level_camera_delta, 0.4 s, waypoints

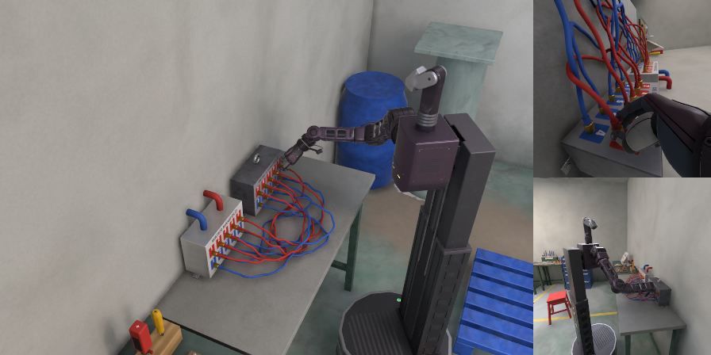R 41 1395 1843, -60 76 27, -41 0 -91, 10, tips 16 32 103, 23 53 106, 6 55 106, -8 36 47, -19 35 43. Base. Camera 1508, -2 62 78, 100 3 0

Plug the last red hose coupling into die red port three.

R492495510501502502490t506541467i492472486m497471483r500500500l500500500 B500500500
